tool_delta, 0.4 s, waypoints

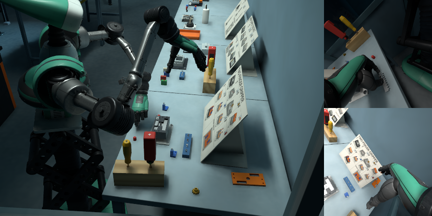R 80 463 949, 0 100 0, 96 0 28, 96, tips 15 -12 123, 21 106 124, 4 106 125, -13 107 122, -28 104 102. L -116 857 1169, 0 100 -1, 12 1 99, 8, tips 15 -30 124, 15 -64 125, 7 -44 64, -9 -41 57, -20 -39 54. Base. Camera 883, 0 55 83, 100 0 0

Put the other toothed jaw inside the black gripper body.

R500500500 L501500476500500500492t501486496i502515496m500500500r500500499l501500500 B500500500
